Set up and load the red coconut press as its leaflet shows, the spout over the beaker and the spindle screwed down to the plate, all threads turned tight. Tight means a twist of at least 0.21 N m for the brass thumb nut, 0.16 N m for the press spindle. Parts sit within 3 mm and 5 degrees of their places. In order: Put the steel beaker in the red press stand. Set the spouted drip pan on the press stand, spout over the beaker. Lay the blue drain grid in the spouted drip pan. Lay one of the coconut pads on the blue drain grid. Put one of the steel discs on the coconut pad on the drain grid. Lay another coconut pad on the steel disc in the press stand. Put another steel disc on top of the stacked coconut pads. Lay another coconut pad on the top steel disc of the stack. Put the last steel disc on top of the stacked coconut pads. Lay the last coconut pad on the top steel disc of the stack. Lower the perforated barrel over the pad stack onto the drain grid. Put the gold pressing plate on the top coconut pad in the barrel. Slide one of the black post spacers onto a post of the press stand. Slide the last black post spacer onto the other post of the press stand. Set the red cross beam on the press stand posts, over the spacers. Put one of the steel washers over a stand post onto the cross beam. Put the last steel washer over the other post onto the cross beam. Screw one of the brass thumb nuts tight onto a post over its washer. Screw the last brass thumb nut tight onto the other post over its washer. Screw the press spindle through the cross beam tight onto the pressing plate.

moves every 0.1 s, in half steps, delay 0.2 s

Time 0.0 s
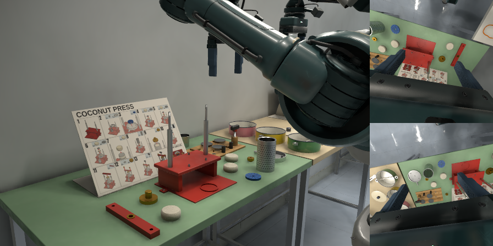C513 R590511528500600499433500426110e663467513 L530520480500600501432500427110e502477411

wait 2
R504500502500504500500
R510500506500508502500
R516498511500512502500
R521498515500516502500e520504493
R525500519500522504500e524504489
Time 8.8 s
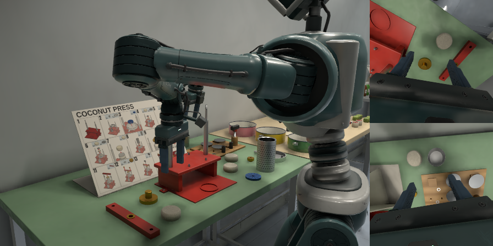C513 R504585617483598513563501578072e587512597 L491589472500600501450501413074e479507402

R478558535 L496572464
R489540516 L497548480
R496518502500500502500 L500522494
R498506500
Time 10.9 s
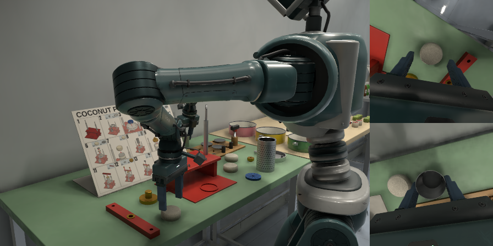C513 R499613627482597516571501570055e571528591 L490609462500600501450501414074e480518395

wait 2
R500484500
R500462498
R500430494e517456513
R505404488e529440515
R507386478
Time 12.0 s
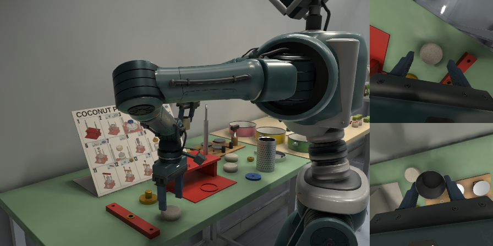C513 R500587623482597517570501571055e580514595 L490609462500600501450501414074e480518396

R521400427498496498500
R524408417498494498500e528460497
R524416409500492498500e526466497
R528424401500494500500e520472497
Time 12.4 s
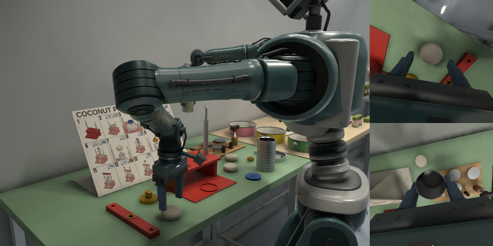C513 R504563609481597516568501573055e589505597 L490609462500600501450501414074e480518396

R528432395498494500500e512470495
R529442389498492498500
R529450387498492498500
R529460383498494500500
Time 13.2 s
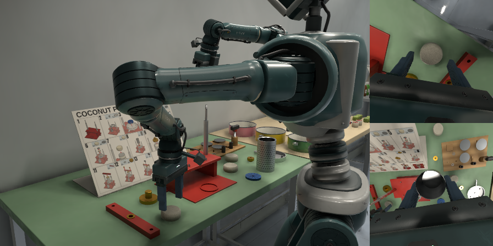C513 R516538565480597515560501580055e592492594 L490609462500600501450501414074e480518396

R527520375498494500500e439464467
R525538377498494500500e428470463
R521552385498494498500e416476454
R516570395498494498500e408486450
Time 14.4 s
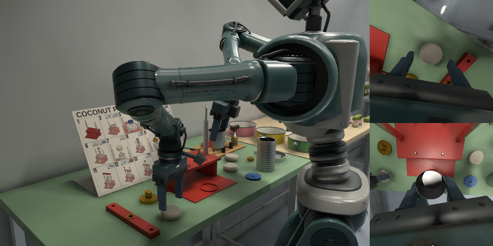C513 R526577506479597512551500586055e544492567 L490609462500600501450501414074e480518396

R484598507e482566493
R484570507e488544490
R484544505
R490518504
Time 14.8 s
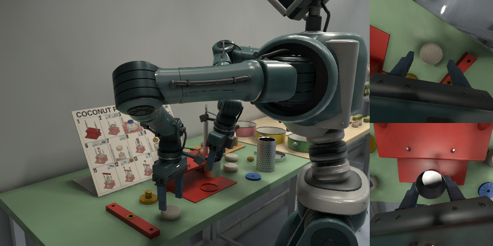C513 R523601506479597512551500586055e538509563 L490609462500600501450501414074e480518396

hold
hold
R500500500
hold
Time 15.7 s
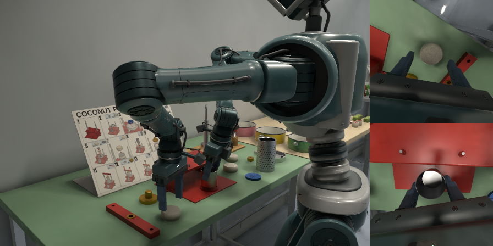C513 R521609507479597512551500586055e537514563 L490609462500600501450501414074e480518395

hold
hold
R500500500500500500510
hold
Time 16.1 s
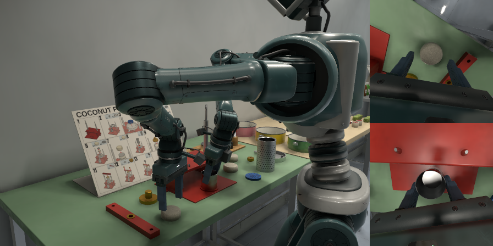C513 R521611507479597511551501586055e537516563 L490609462500600501450501414074e480518395

hold
hold
R500492500
R500476500
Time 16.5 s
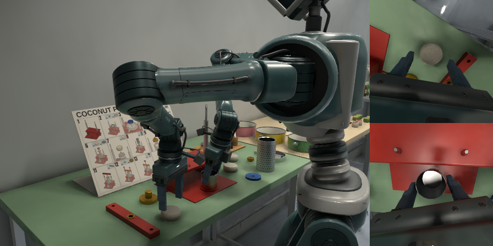C513 R521611507479597511551501586065e537516563 L490609462500600501450501414074e480518395

R506460498e504468504
R520448497e506462502
R546444502500506500500e512462510
R576446511500514498500e517468519
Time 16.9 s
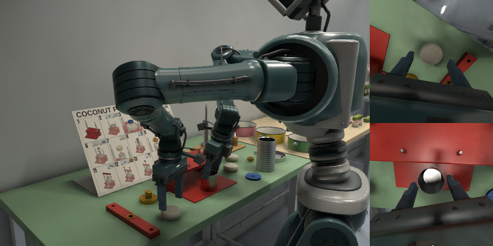C513 R522605506479597511551501586065e537513563 L490609462500600501450501414074e480518395

R579452531498526496500
R557462560498536496500
R534474590496546494491
R523486611494556494500e612482593
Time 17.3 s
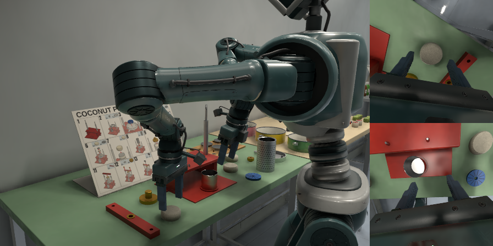C513 R536594511482598513562501578065e541505568 L490609462500600501450501414074e480518396

R525496619492566494489e632490590
R531500617492572496500
R541502614492576496492
R551506608492576498500
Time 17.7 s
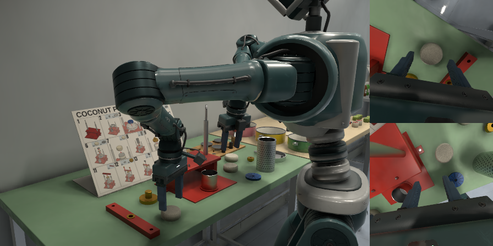C513 R542591534492599514590501544049e564502587 L490609462500600501450501414074e480518395

R560506601490574500492e681546528
R570508593490574500500e688562506
R579508583492572500493e683566480
R591510580492570502500e680558454
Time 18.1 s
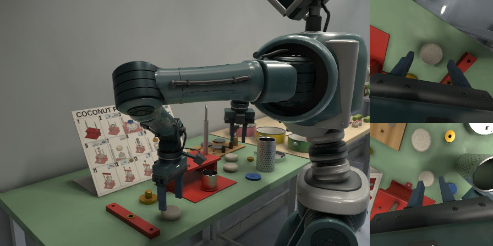C513 R553592557500600508600501490033e601509598 L490609462500600501450501414074e480518395

R599510568494566504493e673544427
R610514559496560504500
R614520543496550502500
R613526525498534502500
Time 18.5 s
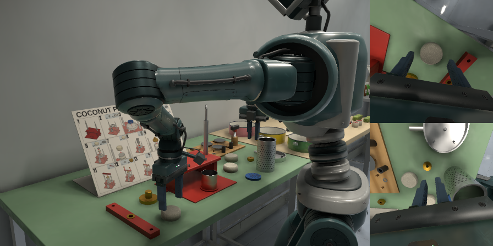C513 R573594573501600501582500443019e640521589 L490609462500600501450501414074e480518395

R612538509500522502500e593500388
R597550488500510500500e566492409
R571554479e537490441
R537548484e513500477
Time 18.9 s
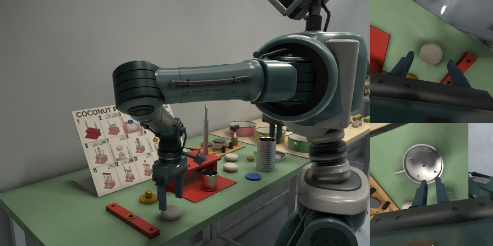C513 R597601577499600500567500425019e666523565 L490609462500600501450501414074e480518395

R512534493
R502516498
R500504500
hold
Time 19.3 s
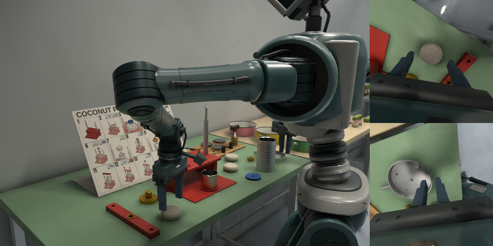C513 R605610574500600500567500425019e670523558 L490609462500600501450501414074e480518395

hold
R500508502500496500500
R500516502500494500500
R500526502500494500500
R500532504500496500500
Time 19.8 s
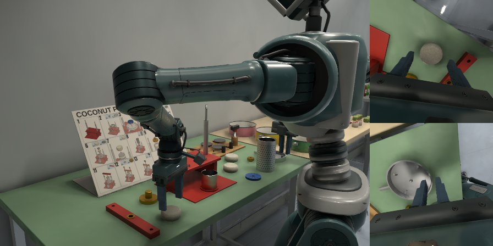C513 R604611574500600500567500426019e670523559 L490609462500600501450501414074e480518395

R500530502
R502520500e489498516
R500510500
hold
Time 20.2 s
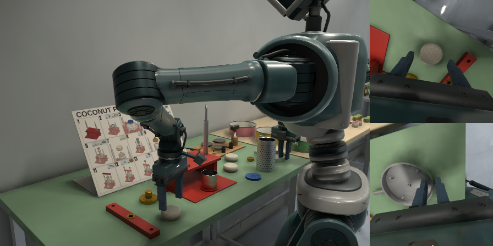C513 R604617575500600500570500428019e668524562 L490609462500600501450501414074e480518395

hold
R500500500500500500481
hold
hold
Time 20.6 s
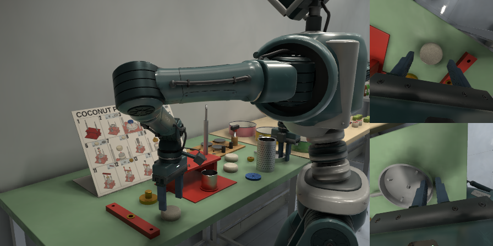C513 R604618575500600500570500428019e667523564 L490609462500600501450501414074e480518395

hold
hold
hold
R500484502
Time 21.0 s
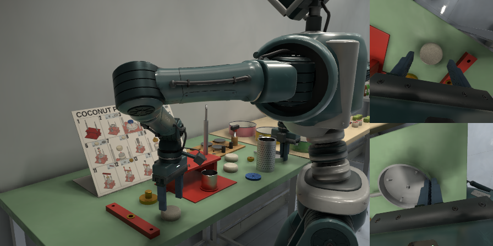C513 R604618575500600500570500428003e667523564 L490609462500600501450501414074e480518395

R498462506500498500500
R493434522500494500500
R484408535500490500500e507482488
R464396539502474500500e498490504
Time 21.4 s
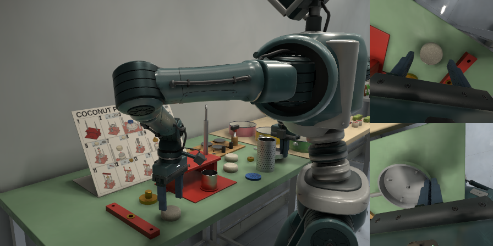C513 R604613576500600499570500429003e668522562 L490609462500600501450501414074e480518395

R447398534502456500500e479496531
R425404523500440500500e464500557
R412414508500430500500
R400424492500422502500
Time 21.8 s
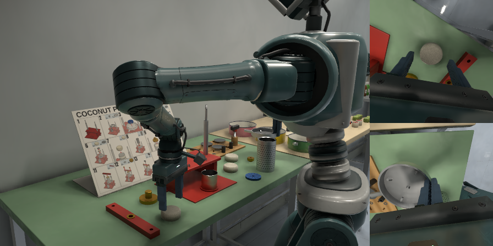C513 R596591583500600500585500448003e667519564 L490609462500600501450501414074e480518396

R399438476500420502500
R402448462500418500500
R408456454500418500500
R412460444500416502500
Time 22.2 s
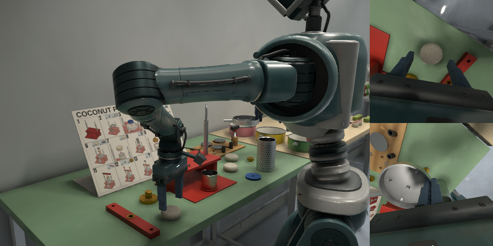C513 R575576580500600499600500503003e652519581 L490609462500600501450501414074e480518395

R419466439500418502500
R427468431500418502500
R433470425500418502500e391478527
R439470417500416502500e385472519
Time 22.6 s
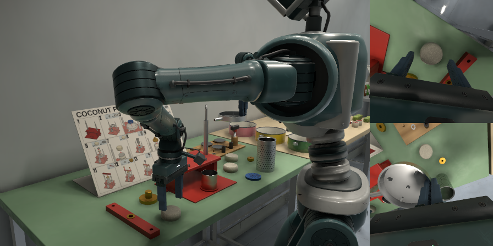C513 R557568568501600500579500561003e629517594 L490609462500600501450501414074e480518395

R446472412498416500500e383472511
R452474404498416500500e378474499
R456476400498418500500e376474489
R452482400498422502500e375476477
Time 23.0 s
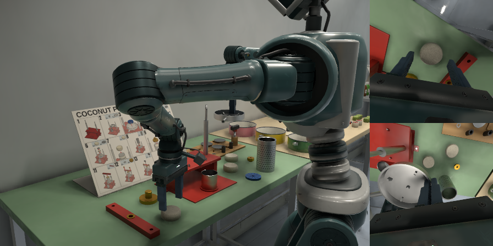C513 R544562550501600500528500596003e604512599 L490609462500600501450501414074e480518396

R444490406498424502500
R423510427500428500500
R400530452500432500500
R391550479498440500500
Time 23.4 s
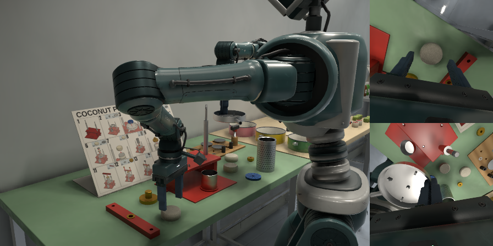C513 R533559529500600500470500595003e577506594 L490609462500600501450501414074e480518396

R392564499498448502500
R401576518498466502500 L500500500
R411584530500482502500
R424588539
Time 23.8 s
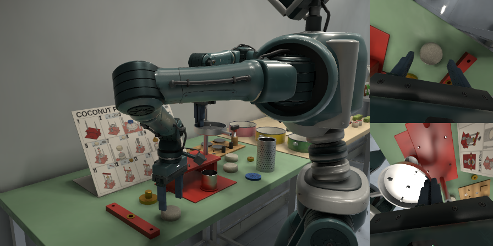C513 R511571525501600499433501574003e558512585 L490609462500600501450501414074e480518396

R440584542
R463566532e492526492
R483546521
R496522510
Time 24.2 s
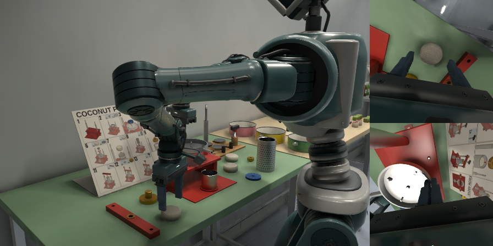C513 R496588532500600499429501571003e552521581 L490609462500600501450501414074e480518395

R500508504
hold
hold
R500506502500500498500
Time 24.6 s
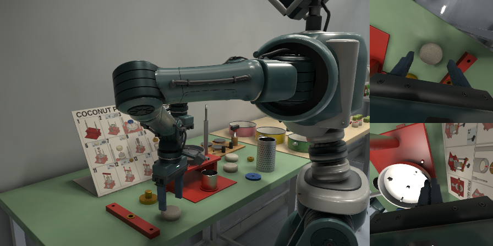C513 R494593533500600499430500571003e552524580 L490609462500600501450501414074e480518396

R500514502
R500518502498500498500
R500518500
R502516500
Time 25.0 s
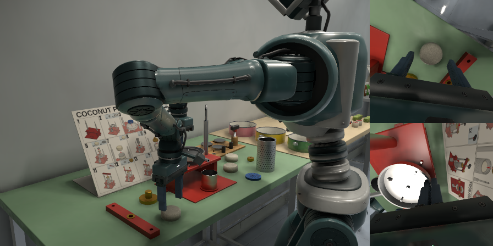C513 R494595534500600499430501571003e552524580 L490609462500600501450501414074e480518396

R502514500
hold
hold
hold
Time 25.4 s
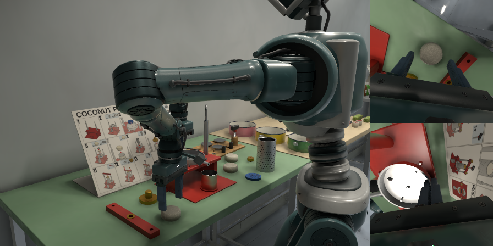C513 R494598534501600499430501571003e552526579 L490609462500600501450501414074e480518396

R500500500500500500511
hold
hold
hold
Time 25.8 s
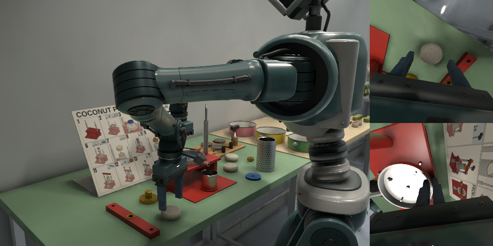C513 R494598534501600499430501571013e552527579 L490609462500600501450501414074e480518396

R500492500
R502476498
R506454494
R517430487500496500500
R529412479500482502503
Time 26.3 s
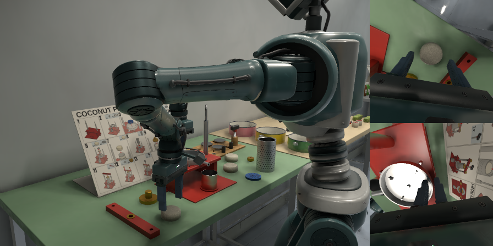C513 R495596534501600499430501571014e552526580 L490609462500600501450501414074e480518396

R545400472496460504500
R561402471494442504509
R577412473492430504500
R593432478490422504511
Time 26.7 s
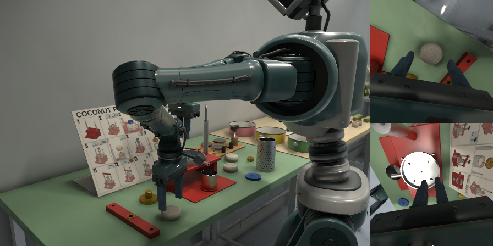C513 R501578529499600497420501560017e555517583 L490609462500600501450501414074e480518396

R607460486488418501500
R608490495488418497512e567504535
R608518501488418495500e569514531
R604542506488418495512
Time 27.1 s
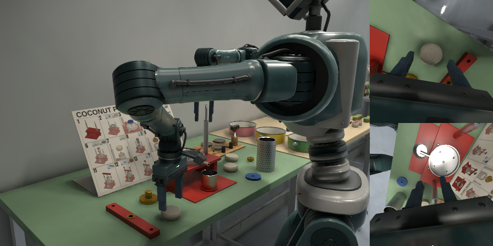C513 R520564525498599490400499509037e566513590 L490609462500600501450501414074e480518395

R595564514490418496500
R585584520490420494513
R571600523492424492500
R563606523494436492506
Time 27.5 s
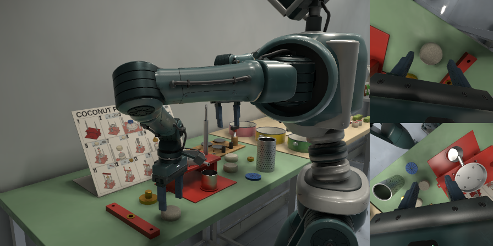C513 R541571527508598484413499451057e581518596 L490609462500600501450501414074e480518395

R559608519496452494500
R558604510498468498500e528534499
R556598502
R542580496500496500500
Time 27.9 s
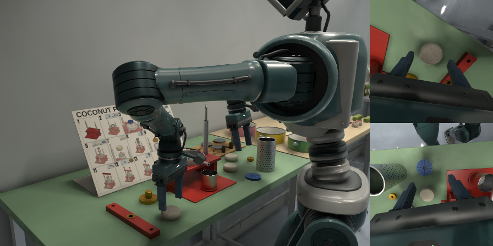C513 R556593531520597486444500417072e590528597 L490609462500600501450501414074e480518395

R524558495
R508532498
R500512500
hold
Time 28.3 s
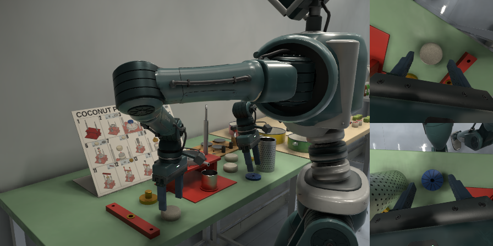C513 R565611531522597487450500413072e594535596 L490609462500600501450501414074e480518395

hold
R500500500
R500506500
R500518500
R500526500
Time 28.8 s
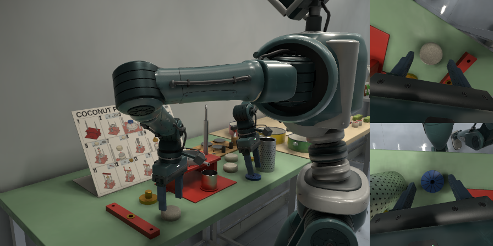C513 R565613531521597487450500414072e594535596 L490609462500600501450501414074e480518395

R500530502
R500522500
R500510500
R500502500
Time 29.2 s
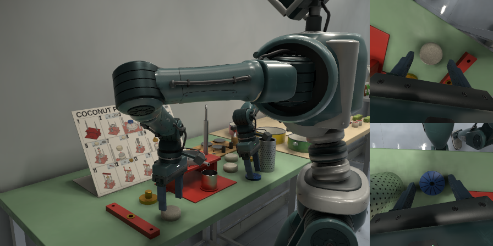C513 R565617531522597487450500414072e593537595 L490609462500600501450501414074e480518395

hold
R500500500500500500480
hold
hold
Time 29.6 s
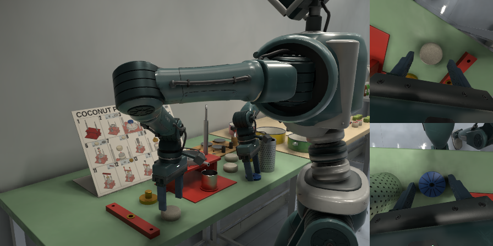C513 R565619531521597487450500414072e593538595 L490609462500600501450501414074e480518395

hold
hold
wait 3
R496484500
R490464496
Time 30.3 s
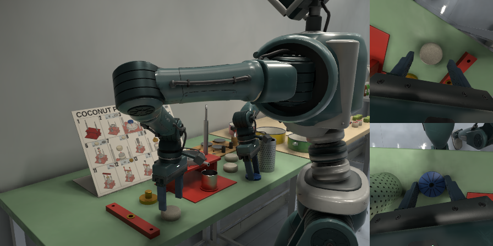C513 R565619531521597487450500414057e593538595 L490609462500600501450501414074e480518395

R473438479500504500500
R456418458500506500500
R444408442500508500500e414478486
R441410431500512500500
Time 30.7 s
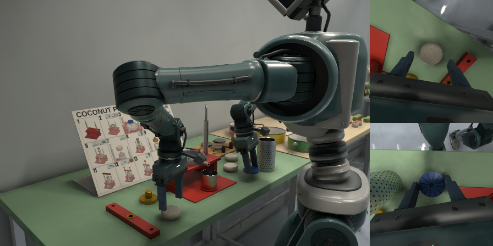C513 R561609528521597487448500415057e591536595 L490609462500600501450501414074e480518395

R431416433500516500500
R418424441500518500500
R400438462498518500500
R387460485498518500500
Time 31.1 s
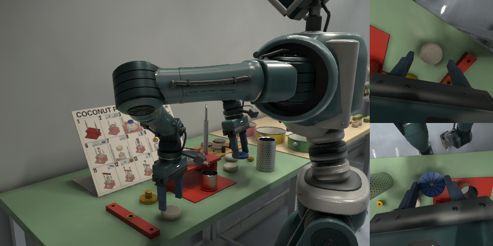C513 R547590514520597485440500420057e571532591 L490609462500600501450501414074e480518395

R379484515500516500500
R380504537500512500500
R390518553500508502500
R405528558
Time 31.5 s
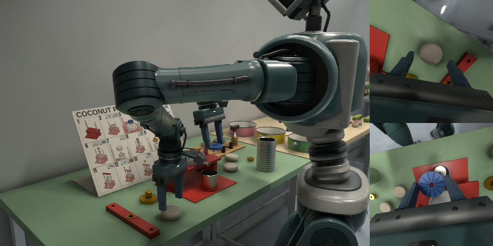C513 R523583513519597482431500428057e557528584 L490609462500600501450501414074e480518396

R438534543
R469534525
R490524512
hold
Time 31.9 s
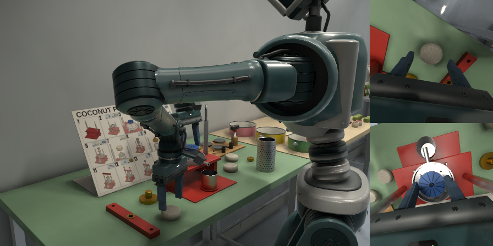C513 R506588522518597481429500430057e554530580 L490609462500600501450501414074e480518395

hold
hold
R500506500
R500514500
R500518500
